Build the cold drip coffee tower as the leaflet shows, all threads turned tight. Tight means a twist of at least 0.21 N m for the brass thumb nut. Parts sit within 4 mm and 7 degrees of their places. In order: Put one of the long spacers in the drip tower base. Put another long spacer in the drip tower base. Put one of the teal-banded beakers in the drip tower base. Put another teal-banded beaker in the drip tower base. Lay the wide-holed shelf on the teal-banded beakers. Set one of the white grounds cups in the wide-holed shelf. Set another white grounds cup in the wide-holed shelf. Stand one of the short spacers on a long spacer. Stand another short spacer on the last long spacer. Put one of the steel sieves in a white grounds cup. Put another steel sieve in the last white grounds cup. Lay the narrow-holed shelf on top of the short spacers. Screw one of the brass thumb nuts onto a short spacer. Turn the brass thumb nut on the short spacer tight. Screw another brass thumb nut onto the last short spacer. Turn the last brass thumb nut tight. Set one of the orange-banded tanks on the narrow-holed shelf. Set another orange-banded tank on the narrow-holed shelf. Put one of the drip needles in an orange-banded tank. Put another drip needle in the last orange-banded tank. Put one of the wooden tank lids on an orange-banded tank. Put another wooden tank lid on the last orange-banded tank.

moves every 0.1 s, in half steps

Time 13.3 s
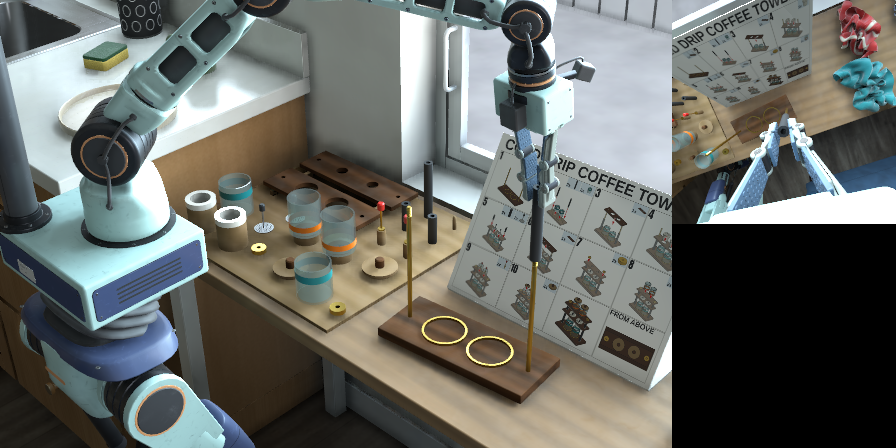C532 R562695583511599508562499421017e469617597

R500520500
R498542499
R500560500
R500564500
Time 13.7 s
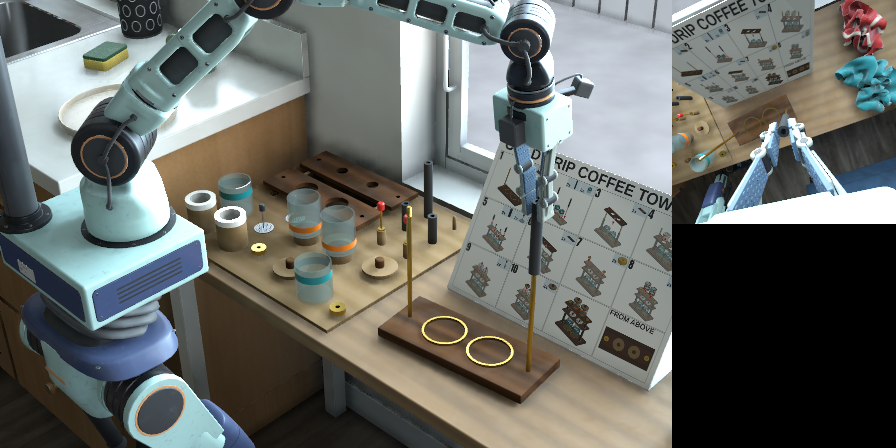C532 R562703583511599508562499421017e470618597

R500566500
R500566500
R500566500
R500566500
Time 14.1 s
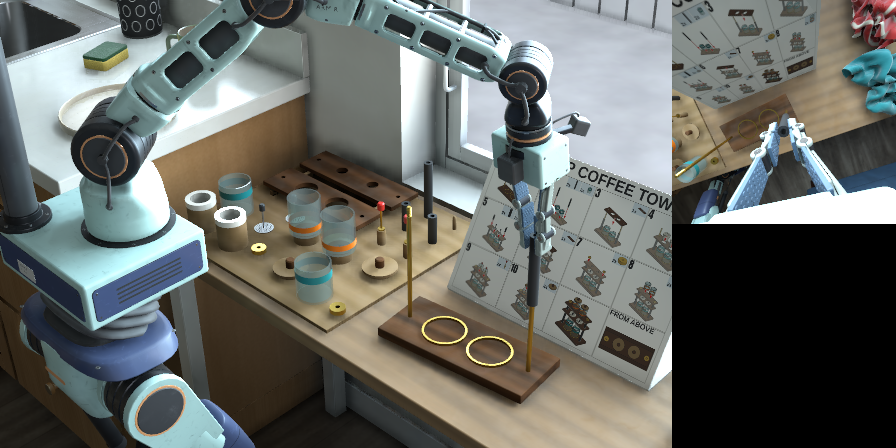C532 R562718583511599508562500421017e473621596

R500564500
R498566499
R498566499
R500566500
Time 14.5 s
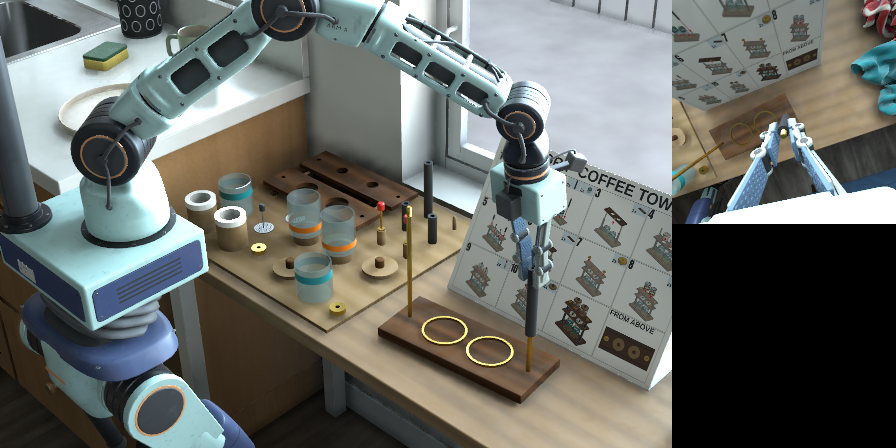C532 R562733583511599508562499421017e477626596

R500566500
R498566499
R498554499
R499540502
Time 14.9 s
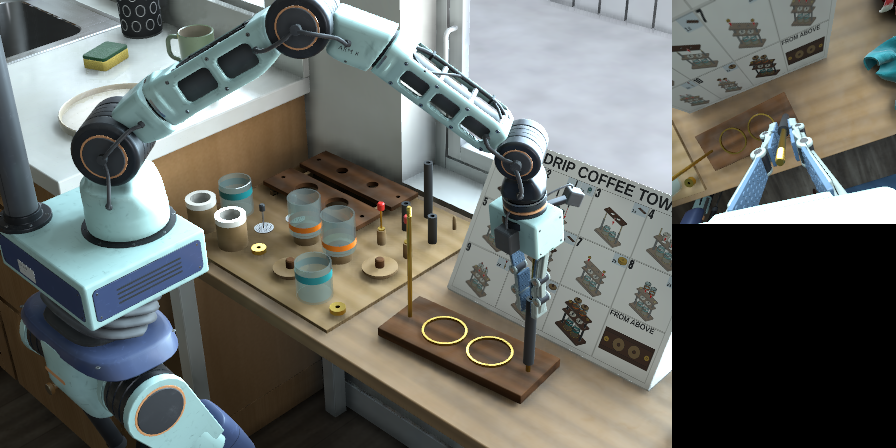C532 R562746583511599508562499421017e481632595

R499526502
R500514500
hold
hold
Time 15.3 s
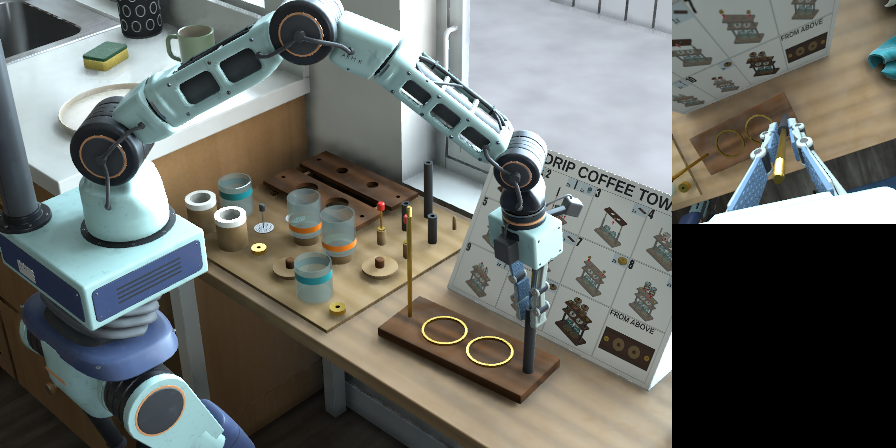C532 R562750583511599508562499421017e482634594

R500500500
hold
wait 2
R500500500500500500513
hold
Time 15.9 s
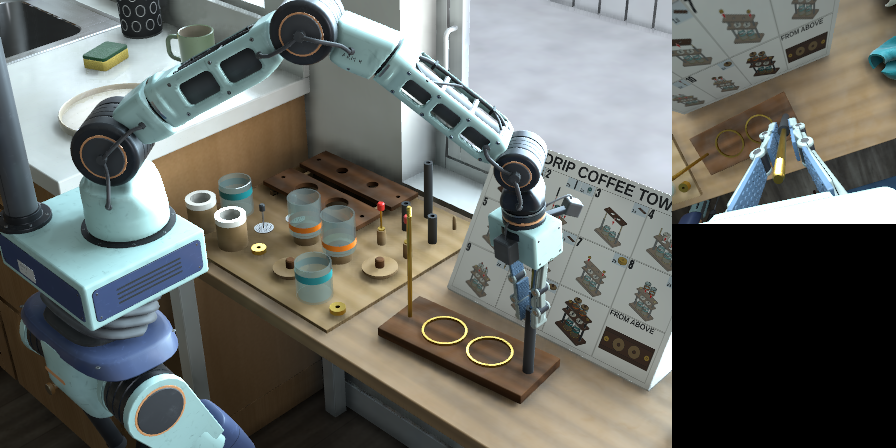C532 R562750583511599508562499421023e482634594

hold
hold
hold
hold
R500480500
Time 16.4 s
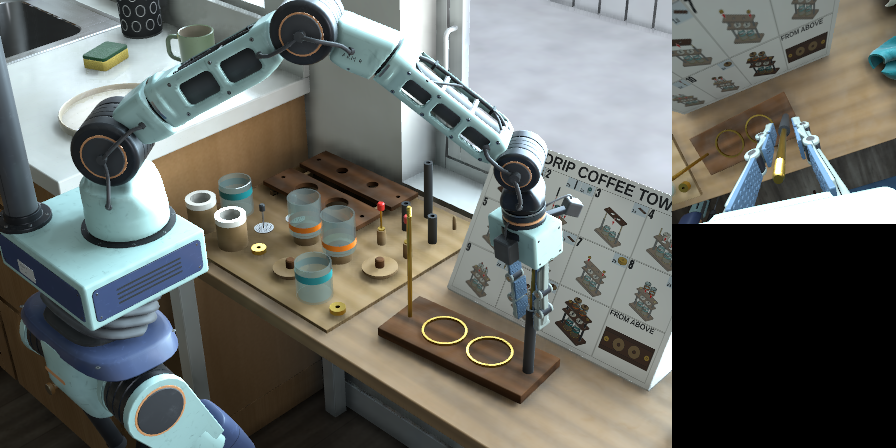C532 R562749583511599508562500421030e482634594

R498454499
R498422499
R500400500502500501500
R500390500
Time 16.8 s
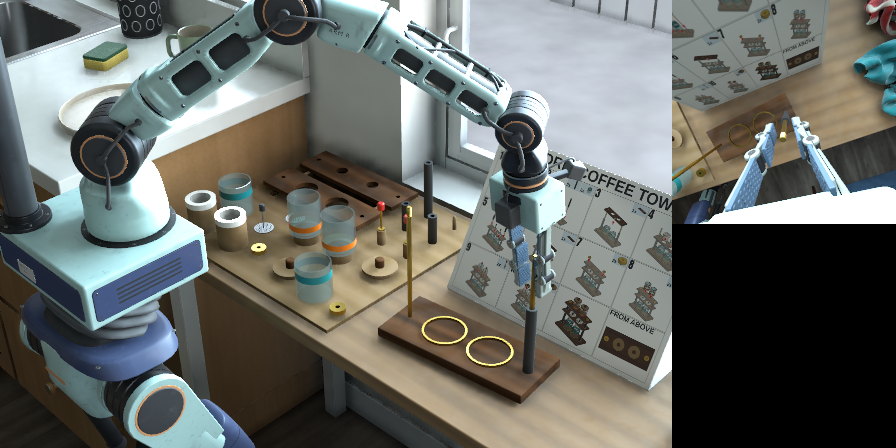C532 R562731583512599509562500421030e477626595

R499392504
R493410531499500502500
R485436560
R478470588497498503500
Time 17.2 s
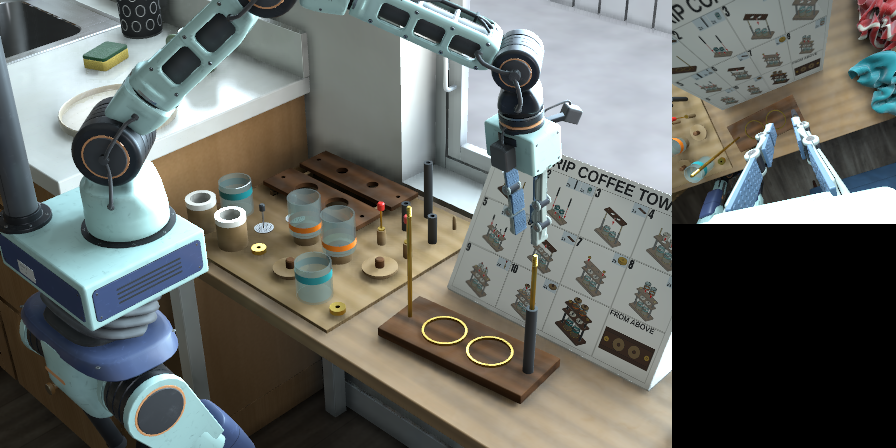C532 R560714591511599508562499421030e470618599

R474496602
R474510608499498504500
R474512608497496503503
R474514608497496503503
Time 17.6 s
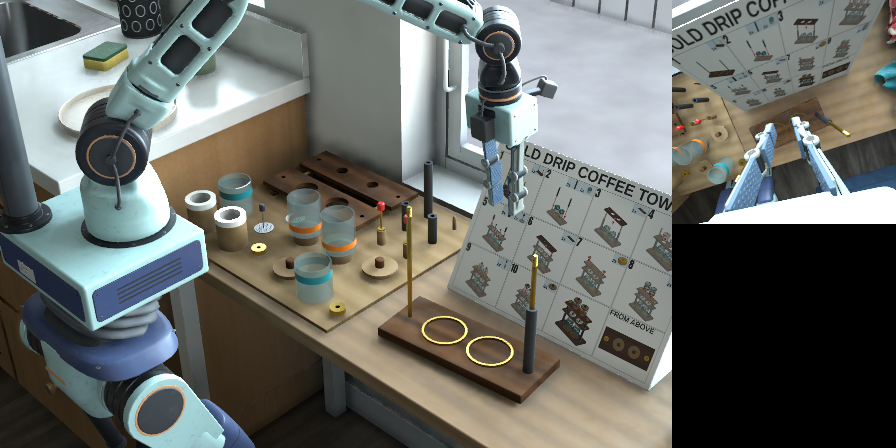C532 R554715615509599506564499423033e466614610

R473514609497498503500
R474512608497498503500
R473512609499496504500
R473512607499496504500
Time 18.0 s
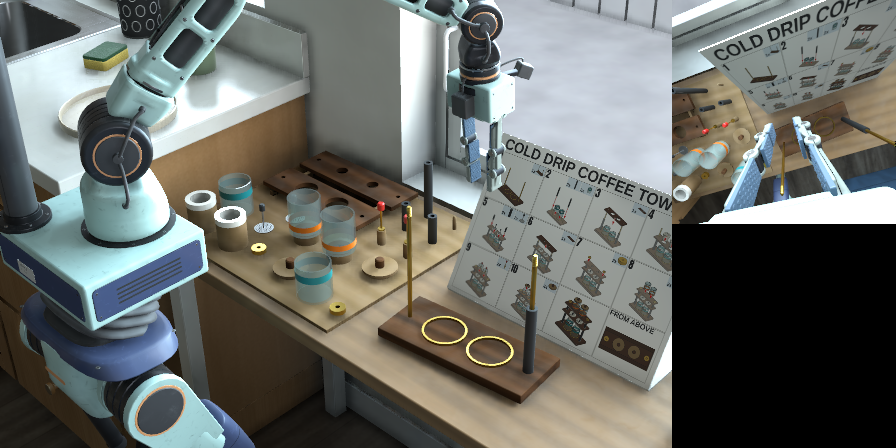C532 R549718639506600505565499424033e465614620

R473514607
R473514609499498502500
R474514608497498503500
R474518608497498503500
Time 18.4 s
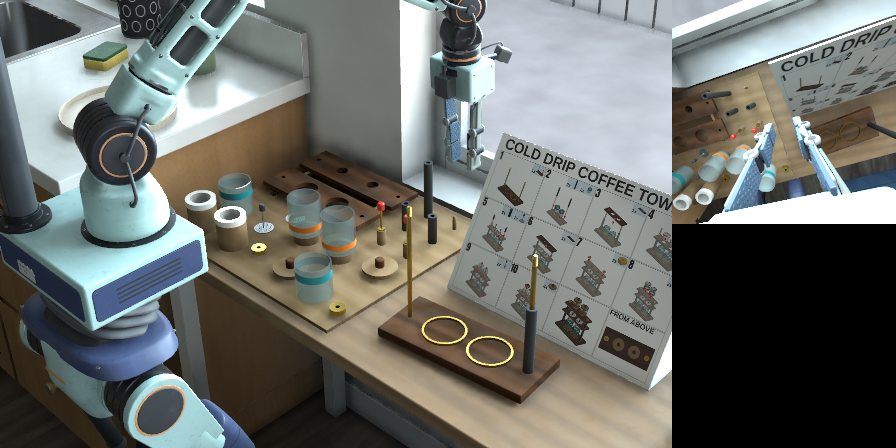C532 R543721663504600503566499425033e464617631

R474522605499496502500
R474526605500496503500
R475532604499498504503
R475538604497498503500
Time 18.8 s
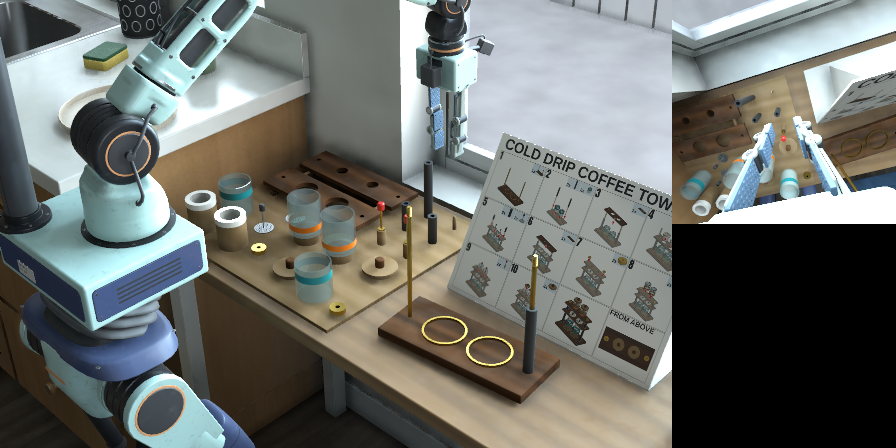C532 R537728686501600501568500426036e465624643

R474540602499498502500
R476540596500498500500
R479542586499498502500
R485540563
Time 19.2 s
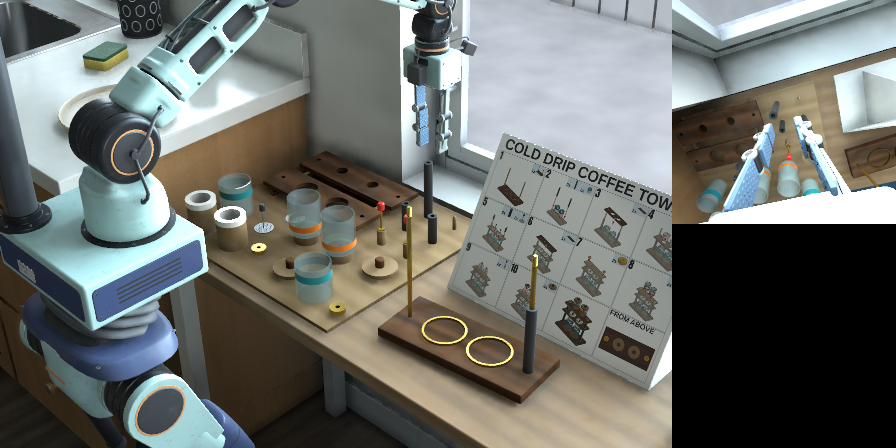C532 R532737706500600499569499427036e466636655

R491532536502498501500
R496520517
R499514507
R500508503
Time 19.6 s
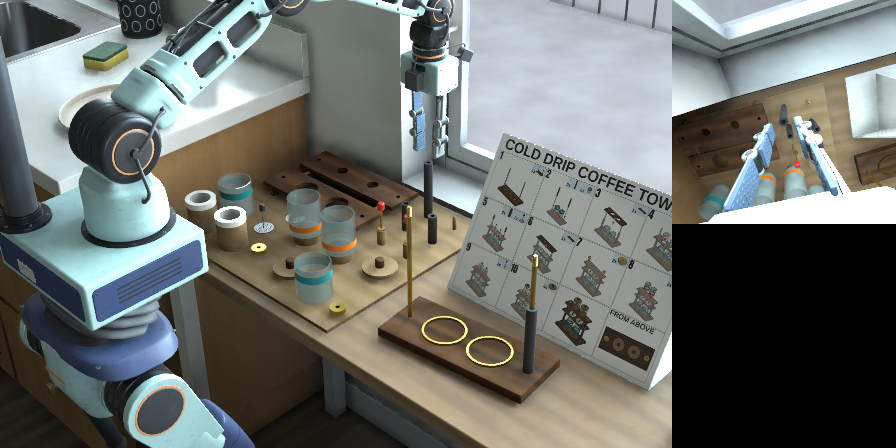C532 R531741710500600500569500428036e467641659

R499504502
R500502500
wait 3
R500500500
hold
hold
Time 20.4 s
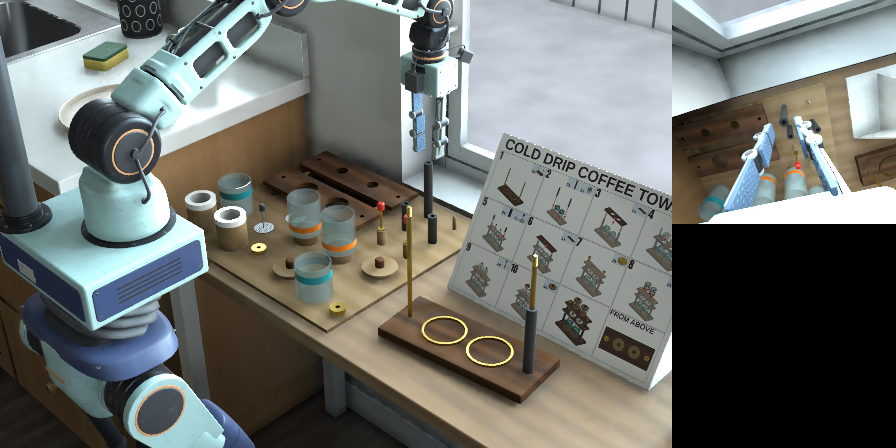C532 R531742710500600500569500428036e467641659

R500522500
R500542500
R500550500
R500540500
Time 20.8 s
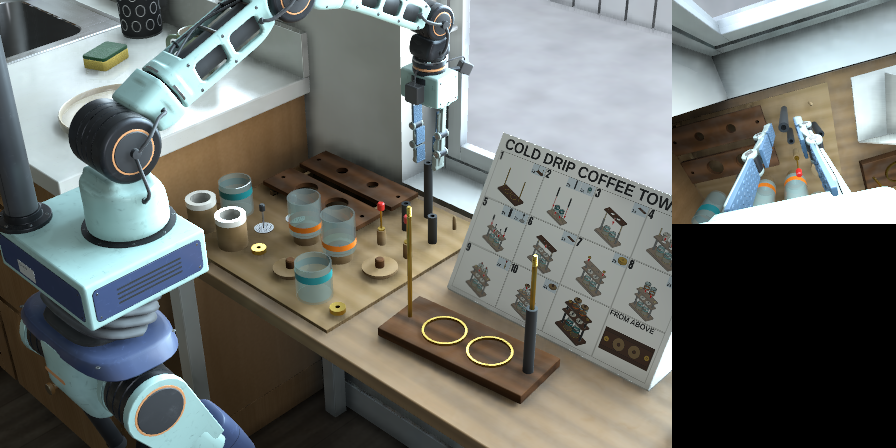C532 R531749710500600500569500428036e468644660

R500526500
R500512500
R500504500
hold
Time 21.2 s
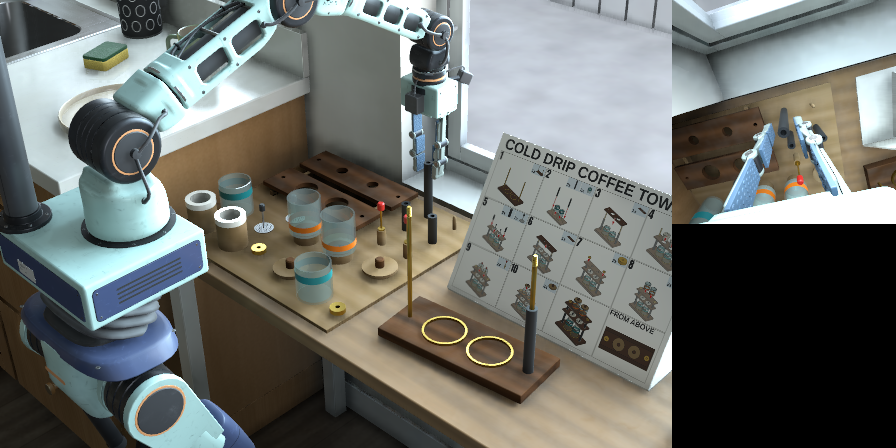C532 R531752710500600500569500428036e469646660

hold
R500500500500500500472
hold
hold
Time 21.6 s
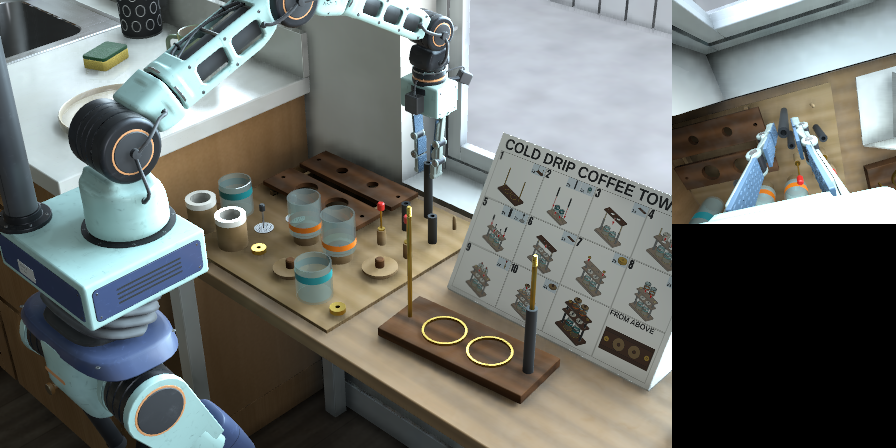C532 R531753710500600500569500428021e469646660

hold
hold
hold
hold
hold
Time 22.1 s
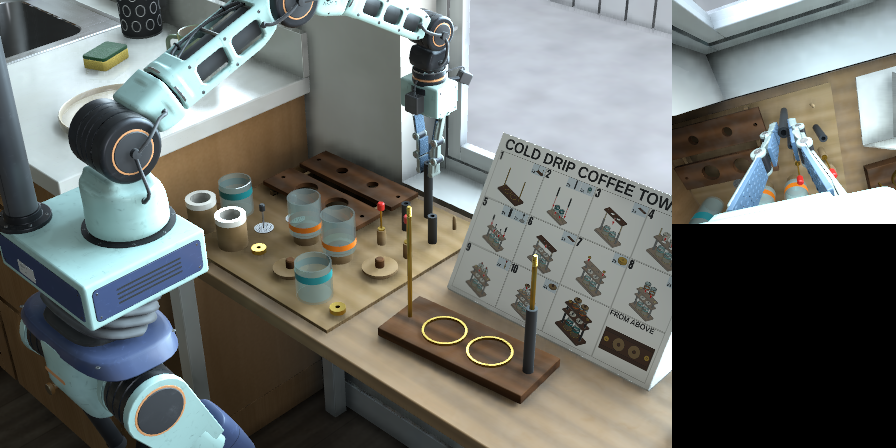C532 R531753710500600500569500428017e469646660

R500480500
R500460500
R500444500
R499440494
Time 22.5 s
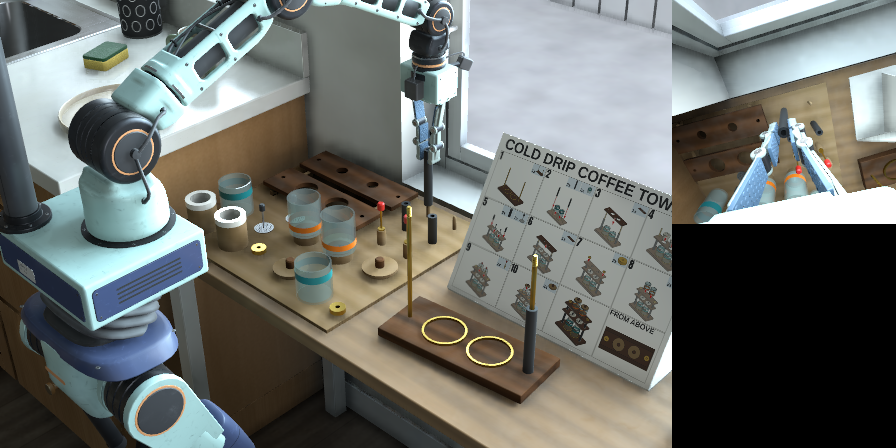C532 R531744710500600500569500428017e467642659

R498438477
R492438455
R489440437
R488442423
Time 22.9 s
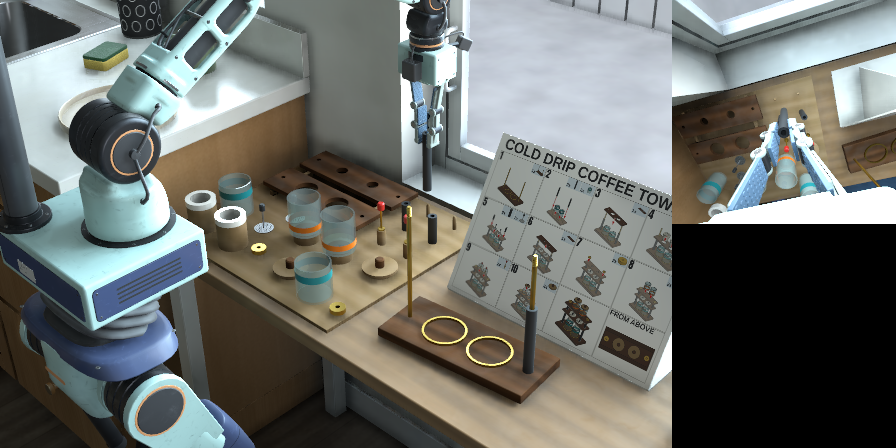C532 R530730699500600501569500428017e464630652

R485444413
R485444408
R485444408
R486446409
